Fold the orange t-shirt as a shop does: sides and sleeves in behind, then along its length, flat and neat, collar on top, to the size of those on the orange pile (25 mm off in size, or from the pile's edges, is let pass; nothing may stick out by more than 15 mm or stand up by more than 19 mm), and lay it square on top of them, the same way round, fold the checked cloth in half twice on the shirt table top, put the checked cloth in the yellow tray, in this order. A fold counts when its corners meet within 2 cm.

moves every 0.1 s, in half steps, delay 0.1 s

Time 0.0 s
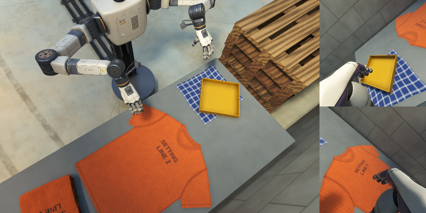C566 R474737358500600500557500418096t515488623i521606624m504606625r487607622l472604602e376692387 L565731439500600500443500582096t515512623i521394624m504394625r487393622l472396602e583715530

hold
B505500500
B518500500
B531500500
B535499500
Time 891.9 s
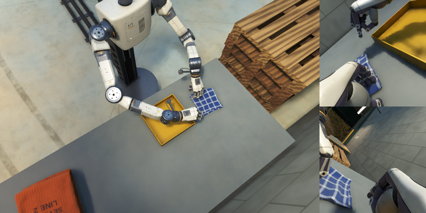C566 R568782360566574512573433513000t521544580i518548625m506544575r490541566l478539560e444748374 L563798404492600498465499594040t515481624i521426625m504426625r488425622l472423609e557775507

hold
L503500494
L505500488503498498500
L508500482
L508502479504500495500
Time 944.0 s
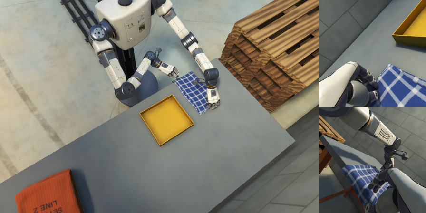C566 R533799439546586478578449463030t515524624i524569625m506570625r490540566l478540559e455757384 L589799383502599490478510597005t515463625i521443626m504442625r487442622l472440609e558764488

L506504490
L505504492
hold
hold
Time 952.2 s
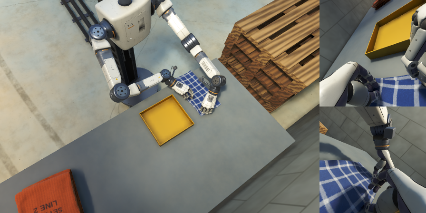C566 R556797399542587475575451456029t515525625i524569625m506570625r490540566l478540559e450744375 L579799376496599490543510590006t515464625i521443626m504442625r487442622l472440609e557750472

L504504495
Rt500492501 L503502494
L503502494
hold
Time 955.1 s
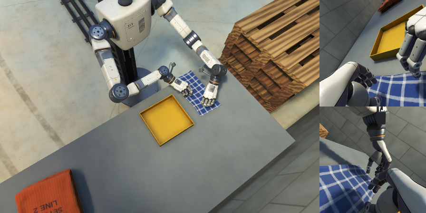C566 R553792403543587476576451457027t515526624i524568625m506568625r490540566l478539559e449744374 L580789388495599484536517592028t515475625i521432626m504432625r487431622l472430609e562761490

R479494536498496497500 L498494583487486505500
R479494536 L498494580487484505500
R478494534499498498500 L499494582487484505500
R479496536499498498500e503508505 L495498582487486505500
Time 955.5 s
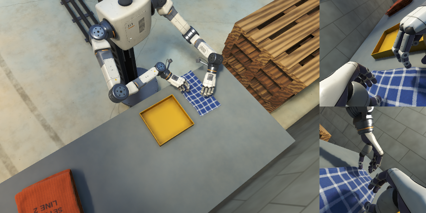C566 R548790410545586476575449459027t515526624i524568625m506568625r490540566l478539559e449745374 L580787404494596474525527593028t515475625i521432626m504432625r487431622l472430609e562771511

R479500536498496497500e503508505 L490502581486486504500
R481504535e504512507 L481508578483484503500
R479508536498498497500e501520509 L476512577483484503500
R478510534498498497500e502520511 L470516576483484503500
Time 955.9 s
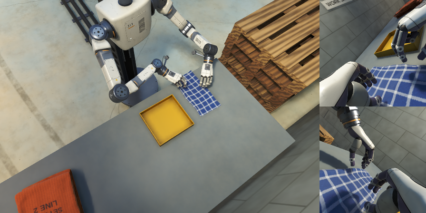C566 R544790417547585476575447461027t515526624i524568625m506568625r490540566l478539559e449747376 L578787421495593463514537592028t515475625i521432626m504432625r487431622l472430609e557777532

R478512534498498497500e502520511 L469518574483484503500
R480512533498498497500e502520511 L468520572482484501500
R478512534498498497500e501522513 L468518572484484500500
R479512531498498497500e500520512 L469518569485486502500
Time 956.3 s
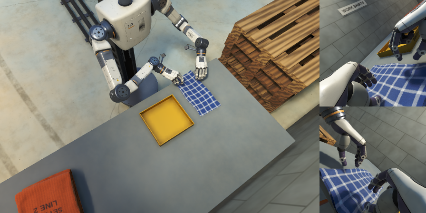C566 R540792424550583475574444463027t515526624i524568625m506568625r490540566l478539559e449751378 L572790435499587451503549587028t515475625i521432626m504432625r487431622l472430609e544781552

R483510526498498497500e502516511 L475516559487488501500
R487510522e502512508 L480514544489490502500
R490508515499498498500 L484510532491492501500
R494504510 L492506521
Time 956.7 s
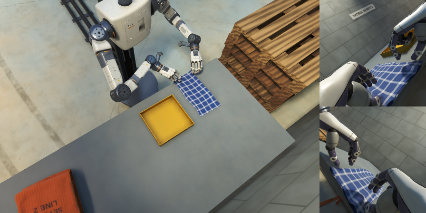C566 R536794430552582475574442464027t515526624i524568625m506568625r490540566l478539559e450754380 L566793447504582443495557582028t515475625i521432626m504432625r487431622l472430609e530781567

R498502504
hold
L500502500
hold
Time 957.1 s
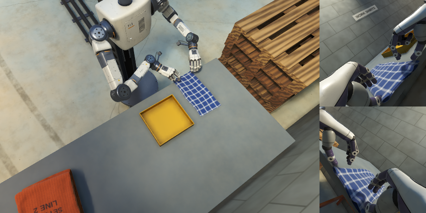C566 R535794431553581475573442465027t515526624i524568625m506568625r490540566l478539559e450755380 L565794450505581441494559581028t515475625i521432626m504432625r487431622l472430609e527780570

Rt500493500i500506500m500507500 Lt500504500i500495500m500495500r500496500l500495500
R497500502t500489500i500511500m500511500 L498500501t500511500i500489500m500489500r500489500l500489500
R496500505499500498500 L499502503498500501500
R492502507500500496500 L499504505496500500500
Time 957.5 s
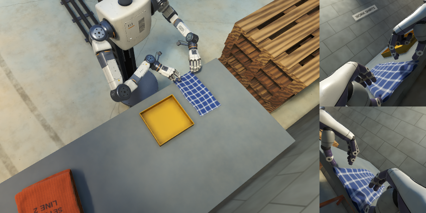C566 R535794431553581475573442465042t515518624i524576625m506576625r490540566l478539559e450755380 L565794450505581441494559581041t515481625i521425626m504425626r487424622l472422610e527780570

R491504508500500496500 L497508506
R489508509498500497500 L495512508497498499500
R491512508498500497500 L497516506497498499500
R494518506 L499518505498500501500
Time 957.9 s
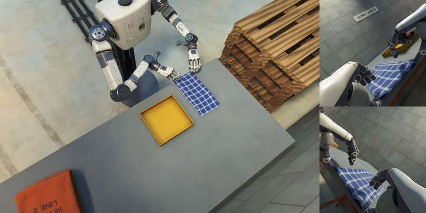C566 R533795432555579474572439466049t515515624i524579625m506579625r490540566l478539559e449757381 L564796452505579439493561579050t515486625i521421626m504421626r487420622l472419609e525779572

R498522501 L499520503
R500522500e502506503 L500522500
R500520500e504502502 L499522498
R501518502 L499518498
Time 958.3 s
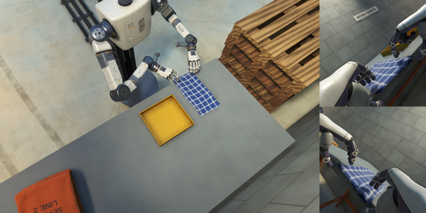C566 R533800433555579474571439466049t515515624i524579625m506579625r490540566l478539559e448759382 L564800452504579439493561579050t515486625i521421626m504421626r487420622l472419609e524780572

R501514502 L500514500
R498512501 L501512502
R499508498 L500508500
R499508498 L500506500
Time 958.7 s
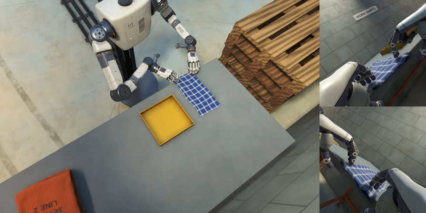C566 R533802433555579474571439466049t515515624i524579625m506579625r490540566l478539559e448760383 L564803452505579439493561579050t515486625i521421626m504421626r487420622l472419609e523780572

R500506500 L500504500
R500504500 L500504500
R500504500 L500504500
R500504500 L500506500
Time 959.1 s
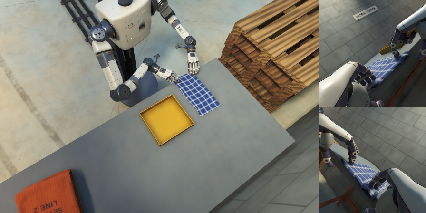C566 R533803433555579474571439466049t515515624i524579625m506579625r490540566l478539559e448761383 L564804452505579439493561579050t515486625i521421626m504421626r487420622l472419609e523781571

R500504500
hold
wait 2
R500502500 L500502500
R500504500
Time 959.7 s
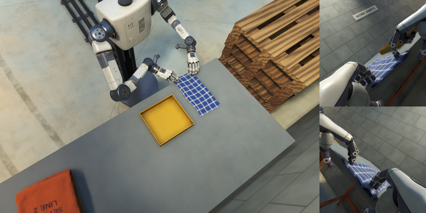C566 R533804433555579474571439466049t515515624i524579625m506579625r490540566l478539559e448761384 L564804452505579439493561579050t515486625i521421626m504421626r487420622l472419609e523781571

L498502501
L499502503
L498500504
R498500501 L497500506
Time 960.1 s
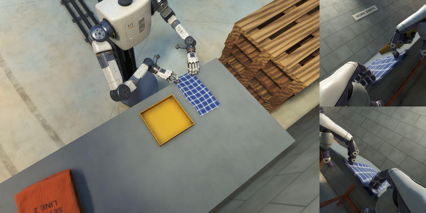C566 R533805433555579474571439466049t515515624i524579625m506579625r490540566l478539559e448761384 L564805452505579439493561579050t515486625i521421626m504421626r487420622l472419609e522781571

L495500508
R499500503 L494500510
R499500503 L496500509
L495500508
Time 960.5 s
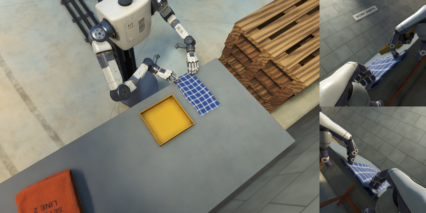C566 R533805433555579474571439466049t515515624i524579625m506579625r490540566l478539559e448761384 L563805454504579439493561579050t515486625i521421626m504421626r487420622l472419609e521780573

L496500505
L498500504
hold
Li500500499
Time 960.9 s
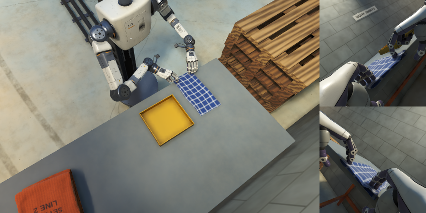C566 R532805434555579474571439466049t515515624i524579625m506579625r490540566l478539559e448762384 L562805455505579439493561579050t515486625i521421626m504421626r487420622l472419609e521779574

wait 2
L500502500
hold
L500502500
L500502500
hold
L498502501i500500501
L498502504
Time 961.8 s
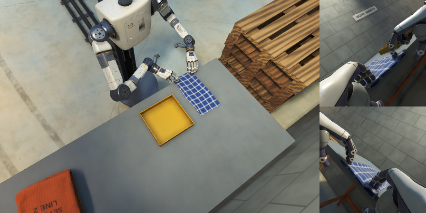C566 R532805434555579474571439466049t515515624i524579625m506579625r490540566l478539559e448762384 L562805455505579439493561579051t515486625i521421625m504420625r487420622l472419609e520780574

L498502504
L498502504
L498502504i499502500
L498502504m500502500
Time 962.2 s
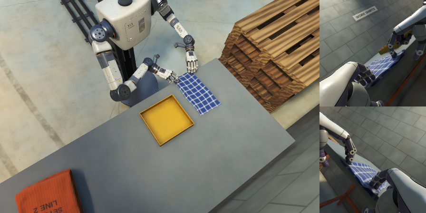C566 R532805434555579474571439466049t515515624i524579625m506579625r490540566l478539559e448762384 L562805456505579439493561579052t515486625i521419626m504420626r487420622l472419609e520779574

L498502504500500500500i499503500
Lm501502499
Li500503499m501502499
Lm501502499
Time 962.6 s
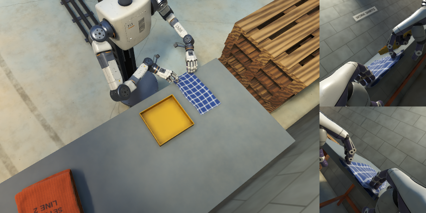C566 R532805434555579474571439466049t515515624i524579625m506579625r490540566l478539559e448762384 L561805456505579439493562579051t515486625i520420626m504420625r487420622l472419609e519779575

Li501503499m500502500
hold
L500500500
R500498500 L500498500i500501500
R500496500499500498500 L501496497500500500500
R502494499498500497500 L502494496497500499500
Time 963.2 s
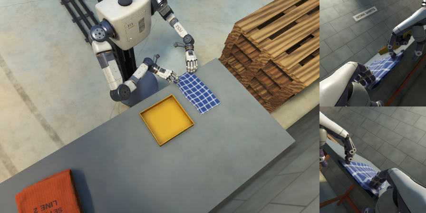C566 R532804434556579474571439466049t515515624i524579625m506579625r490540566l478539559e448762384 L561805456505579439493561579049t515486625i521422625m504422625r487420622l472419609e519779575

R505496497498500497500 L504492491495500499500i500499500
R510498497497500495500 L504494486493500500500m500499501
R513498495496500493500 L504498484493500500500i500498501
R511500496497500490500 L503500482491500501500m500499500
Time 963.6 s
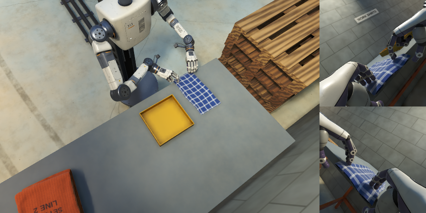C566 R534803433558577472569436467049t515515624i524579625m506579625r490540566l478539559e448762384 L562803454505577436494564576050t515486625i521422625m504421625r487420622l472419609e519780574

R510498494497500490500e505498501 L503500482490500499500
R510500494495500491500 L504498484490500499500
R510498494496500493500 L504498484492500498500
R510500497497500495500 L504500486493500500500
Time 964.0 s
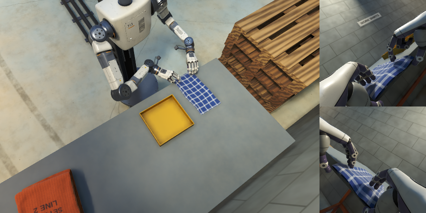C566 R536803432563572470565431469049t515515624i524579625m506579625r490540566l478539559e449762385 L563803450505572431494569572051t515486625i521420626m504421625r487420622l472419609e517783569

R508500498497500495500 L501500490
R505500497 L503500494496500500500
R502500499499500498500 L501500495
R502500499
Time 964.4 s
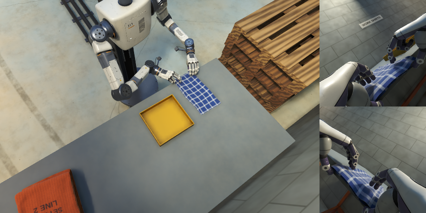C566 R538803431565570469563428470049t515515624i524579625m506579625r490540566l478539559e449762385 L563803448506570428494572569051t515486625i521420626m504421625r487420622l472419609e516785566

hold
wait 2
R495496503t500512500i500488500m500488500 L501498509t500488500i500512500m500512500r500512500l500511500
R490494506t500504500i500498500m500498500 L500494516
R491494505t501510499i500496499m500496499r500500498l501501498 L498494513t500496499i500503499m500501500r500507500l500506500
